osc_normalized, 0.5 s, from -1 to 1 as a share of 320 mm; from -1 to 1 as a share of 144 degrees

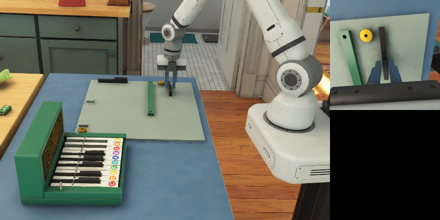R 393 -377 918, 0 0 -100, -100 9 0, 18. Camera 647 1046 1571, -15 -87 -47, -99 14 5

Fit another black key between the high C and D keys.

[0.002, 0.000, -0.004, 0.000, 0.000, 0.000, 1.00]
